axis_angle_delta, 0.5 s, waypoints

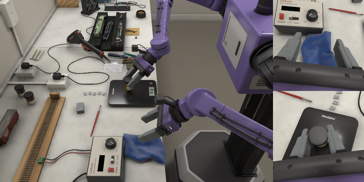R 536 -3 73, 66 34 -67, 45 -89 0, 39. L 471 309 129, 74 -9 -67, -13 -99 0, 72. Camera 493 819 742, 1 -75 -66, -100 -1 0

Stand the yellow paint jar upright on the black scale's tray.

right position: 0.3 0.5 -1.4; rotation: 0.73 -0.59 0.34 0.2; gripper: 3.3
left position: 0.0 0.0 0.0; rotation: -0.04 -0.72 -0.69 0.2
